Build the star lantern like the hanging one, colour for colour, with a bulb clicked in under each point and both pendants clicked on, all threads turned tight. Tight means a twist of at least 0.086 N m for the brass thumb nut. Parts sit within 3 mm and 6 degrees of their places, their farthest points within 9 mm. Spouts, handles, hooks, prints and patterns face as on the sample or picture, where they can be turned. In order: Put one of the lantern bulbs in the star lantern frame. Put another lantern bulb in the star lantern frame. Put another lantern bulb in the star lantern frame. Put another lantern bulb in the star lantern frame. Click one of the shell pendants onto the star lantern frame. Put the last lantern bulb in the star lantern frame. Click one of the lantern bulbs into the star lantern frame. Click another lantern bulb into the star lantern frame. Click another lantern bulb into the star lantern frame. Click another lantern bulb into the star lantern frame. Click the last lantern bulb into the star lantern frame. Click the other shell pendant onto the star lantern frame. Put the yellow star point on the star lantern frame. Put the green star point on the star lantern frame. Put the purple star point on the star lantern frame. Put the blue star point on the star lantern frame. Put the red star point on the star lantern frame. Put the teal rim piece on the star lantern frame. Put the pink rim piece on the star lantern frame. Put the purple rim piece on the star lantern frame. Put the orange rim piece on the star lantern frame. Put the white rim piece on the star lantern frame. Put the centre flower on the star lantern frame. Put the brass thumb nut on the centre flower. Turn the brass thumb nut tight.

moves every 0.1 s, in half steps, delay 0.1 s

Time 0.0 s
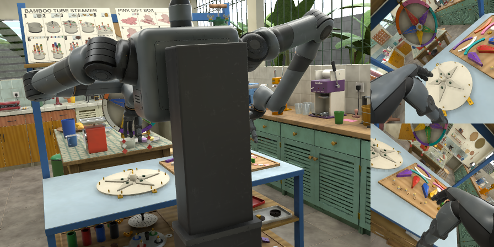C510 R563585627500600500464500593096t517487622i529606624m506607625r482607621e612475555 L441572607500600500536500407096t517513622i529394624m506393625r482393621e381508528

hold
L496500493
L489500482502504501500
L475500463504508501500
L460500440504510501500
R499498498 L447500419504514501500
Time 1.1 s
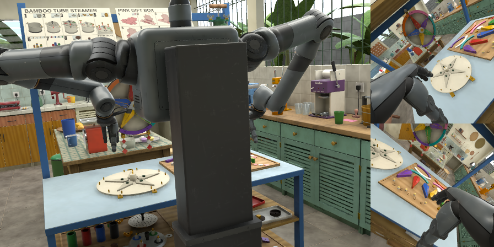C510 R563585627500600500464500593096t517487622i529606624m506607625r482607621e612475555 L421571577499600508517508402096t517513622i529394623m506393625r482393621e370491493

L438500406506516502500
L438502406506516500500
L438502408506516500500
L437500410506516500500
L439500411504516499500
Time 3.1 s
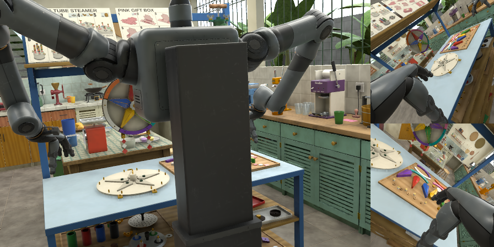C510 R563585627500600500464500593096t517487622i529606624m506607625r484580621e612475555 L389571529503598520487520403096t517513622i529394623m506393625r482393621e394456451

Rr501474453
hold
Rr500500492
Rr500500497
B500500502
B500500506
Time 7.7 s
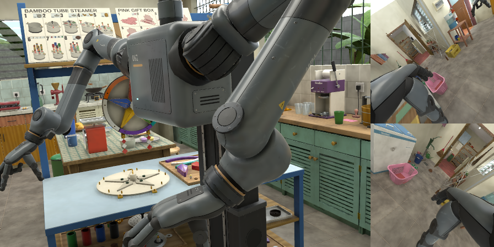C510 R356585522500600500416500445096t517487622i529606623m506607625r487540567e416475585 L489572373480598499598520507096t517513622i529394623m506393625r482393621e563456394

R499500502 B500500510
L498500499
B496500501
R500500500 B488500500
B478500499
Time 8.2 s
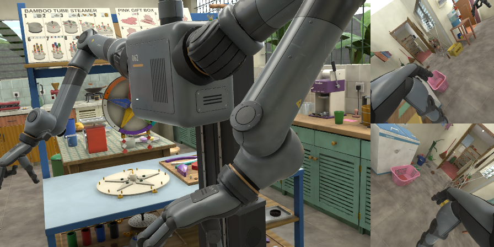C510 R355585517500600500418500442096t517487622i529606623m506607625r487540567e413475582 L493572372480598498597520511096t517513622i529394623m506393625r482393621e567456396

B468500499
B459500499
B452500500
B446500500
B440500500
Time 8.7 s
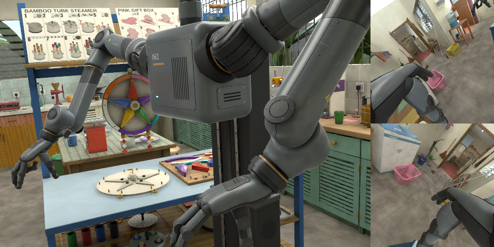C510 R370585528500600500418500442096t517487622i529606623m506607625r487540567e428474593 L508572383480598498597520511096t517513622i529394623m506393625r482393621e582456407

B436500500
B433500500
B431500500
B431500500
B433500500
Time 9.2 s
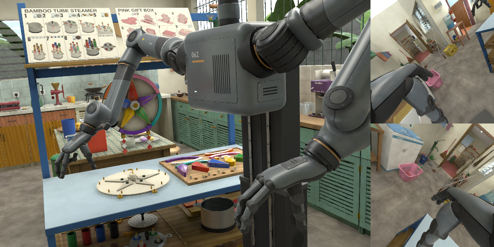C510 R399585548500600500418500442096t517487622i529606623m506607625r487540567e457475613 L537572403480598498597520511096t517513622i529394623m506393625r482393621e611456427

B435500500
B439500499
L498500499 B444500499
B450500500
B458500500
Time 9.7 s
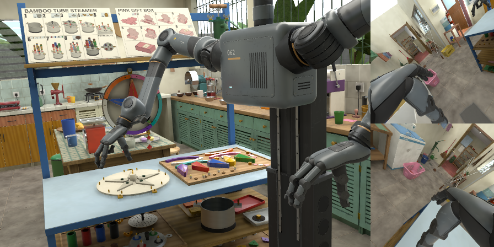C510 R428585568500600500418500443096t517487622i529606623m506607625r487540567e486475633 L566571423480598498597520510096t517513622i529394623m506393625r482393621e639456447

B466500500
B475500500
B485500500
B494500499
B499500492
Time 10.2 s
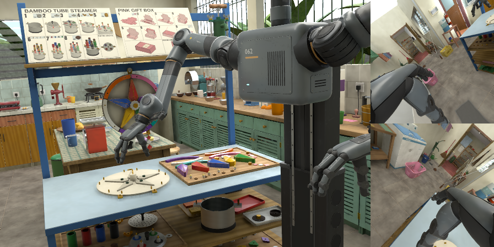C510 R442585578500600499418499443096t517487622i529606623m506607625r487540567e499475642 L580571433480598498597520510096t517513622i529394623m506393625r482393621e653456456

B501500479
B501500462
R501500504 L499500502 B500500448
R502500507 L499498504 B499500438
B499500432
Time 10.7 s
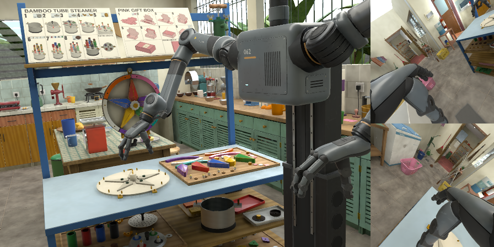C510 R445585592500600500413500451096t517487622i529606623m506607625r487540567e509474651 L567572433480598500598520501096t517513622i529394623m506393625r482393621e643456450

B500500428
R500500500 B500500428
B500500432
B500500440
B500500451
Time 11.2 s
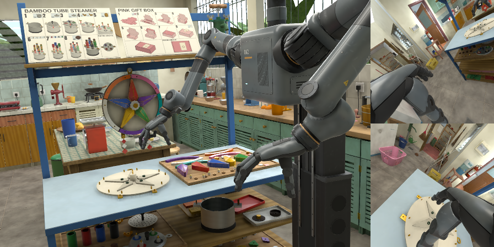C510 R461585628500600500403500475096t517487622i529606623m506607625r487540567e537474668 L538572443481598505595520475096t517513622i529394623m506393625r482393621e615456439

B500500463
R501498498 B500500478
R499498496
R497500495 L501500496
R499500498 L503500497
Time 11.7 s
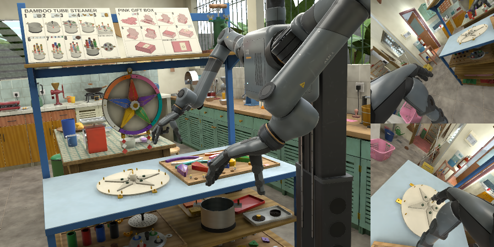C510 R471585643500600499401500487096t517487622i529606623m506607625r487540567e552474673 L525571451482598507591520464096t517513622i529394623m506393625r482393621e601456437

hold
hold
hold
hold
hold
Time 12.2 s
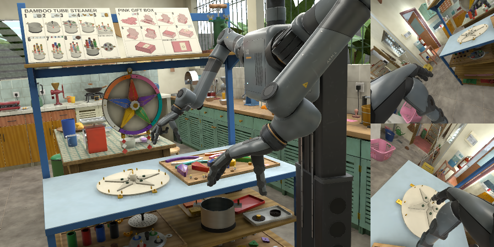C510 R470585643500600500401500487096t517487622i529606623m506607625r487540567e552475673 L526571450481598507591520464096t517513622i529394623m506393625r482393621e602456437

R506502500500504500500t500504501i500497501m500496500
R514508502500508500500t500509502i499491501m500491500
R525514506500516500500t500511501i499489501m500488500
R537520509500524500500t500511501i499488500m500488500
R547526510500532500500t500512500i499489500m500488500
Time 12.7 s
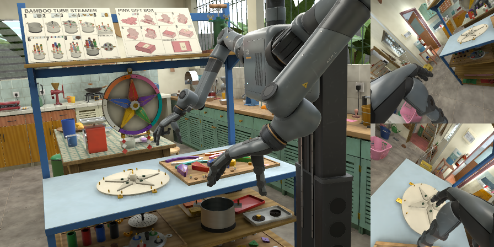C510 R473587643500600500400500493087t517495624i528597625m506599625r487540567e551474673 L526571450481598507591520464096t517513622i529394623m506393625r482393621e602456437

R555530510500536500500t500512500i499488500m500488500
R557532511500536500500t500512500i499488500m500488500
R557532511502536501500t500512500i499489500m500488500
R557532513502536501500t500511500i499488500m500488500
R557530513500536500500t500509500i499488500m500488500
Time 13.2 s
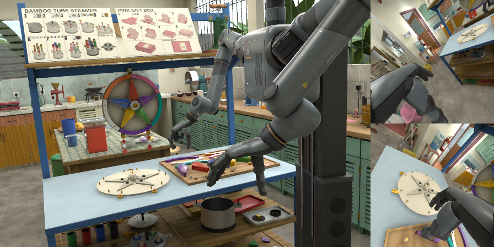C510 R487595646499600500403499526051t517512624i527580625m506581625r487540567e554476674 L526571450481598507591520464096t517513622i529394623m506393625r482393621e602456437

R557530513500536500500t500509500i499489500m500488500
R555532510500536500500t500509500i499494500m500495500
R555532510500536500500t500502500i500498500m500499500
R557532511501536498500t501511497i499492498m500493498r500501498
R557532511502536499500t500501500i500499500m500498500r500501500
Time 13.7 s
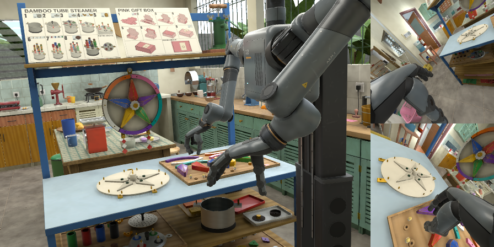C510 R503603649499600500418499557025t517525624i525566625m506568625r487540567e562486677 L526571450481598507591520464096t517513622i529394623m506393625r482393621e602456437

R555534510502536501500t500507499i500496499m500497499r500500499
R547546510500530500500t501517495i499493498m500493497r500500498
R537558509500524500500t499500500i500501500m500500501r500499500
R520564504500514500500i500504501m500503501r500500501
R508560500500506500500m500505502
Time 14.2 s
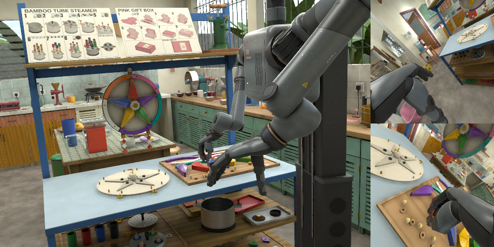C510 R516615652499600500439499579004t518539621i525559623m506560623r487540565e573501676 L526571450481598507591520464096t517513622i529394623m506393625r482393621e602456437

R502546499
R500528500
R502512501
R500502500
hold
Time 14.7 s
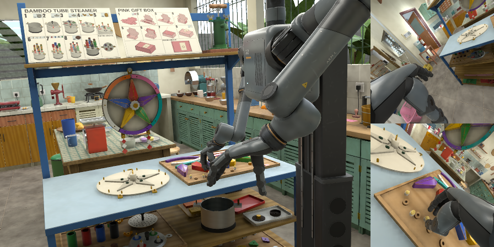C510 R517626652499600500441499580019t516529623i525565625m506565624r487540567e577512674 L526571450481598507591520464096t517513622i529394623m506393625r482393621e602456437

hold
hold
hold
R498500501
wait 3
R502508494
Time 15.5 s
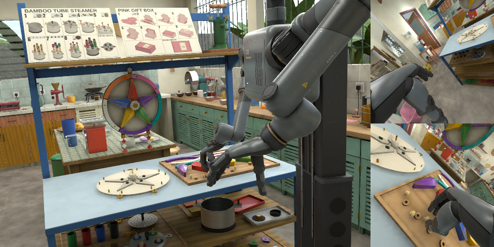C510 R517626652499600500441499580020t516529623i525565625m506565624r487540567e577513674 L526571450481598507591520464096t517513622i529394623m506393625r482393621e602456437

R501516490498502499500
R500518494
R501518498
R502516501e495512496
R500512500
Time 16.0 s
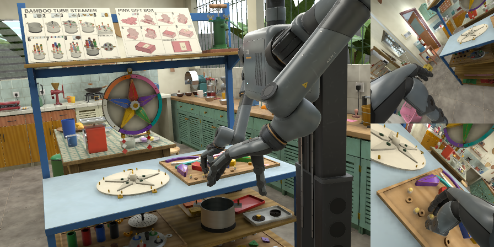C510 R517630651499600500441500581020t516529623i525565625m506565624r487540567e578516672 L526571450481598507591520464096t517513622i529394623m506393625r482393621e602456437

R500508500
hold
Rt501499501
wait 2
R500504500
R500506500
hold
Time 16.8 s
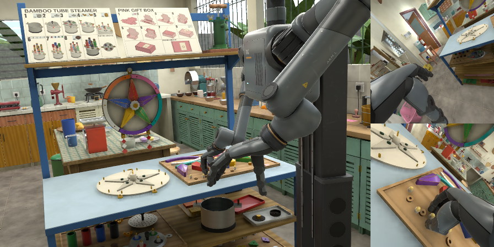C510 R517631651499600500441500581019t516529624i525565625m506565624r487540567e577517672 L526571450481598507591520464096t517513622i529394623m506393625r482393621e602456437

R500508500t501498500
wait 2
Rt501498501
Ri500501500
Rt502498501
R502500501t502497501
R502494501
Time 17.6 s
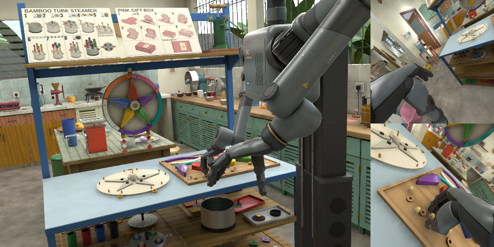C510 R517631651499600499441500581019t517529623i525565624m506565624r487540567e577517672 L526571450481598507591520464096t517513622i529394623m506393625r482393621e602456437

R499494502
R499496504t499501500
hold
Rt499502499
hold
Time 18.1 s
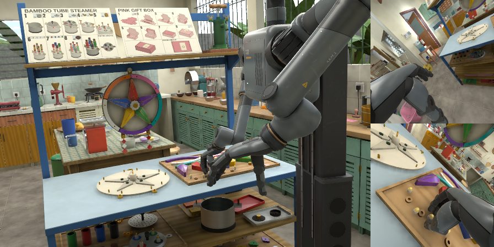C510 R517630651499600499441500581021t517527624i525566625m506565624r487540567e577516672 L526571450481598507591520464096t517513622i529394623m506393625r482393621e602456437

hold
Rt500503500i500498500m500497500
Rt500504500i500496500m500495500
Ri500496500
Rt500504500i500495500m500495500
Rt500504500i500495500m500495500
Ri500495500m500495500
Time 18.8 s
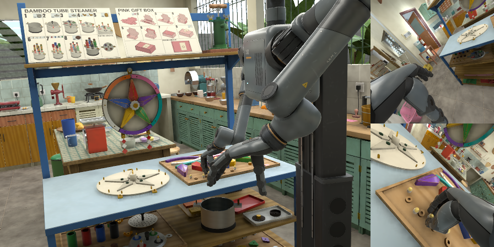C510 R517630651499600500441500581010t517533623i525561625m506559625r487540567e577516672 L526571450481598507591520464096t517513622i529394623m506393625r482393621e602456437

Rt500504500i500495500m500495500
Rt500501500i500499500m500499500
Rt500506498i500498499m500498499r500500499
Rt501511496i500496498m500496497r500500497
Rt501513495i500494497m500494496
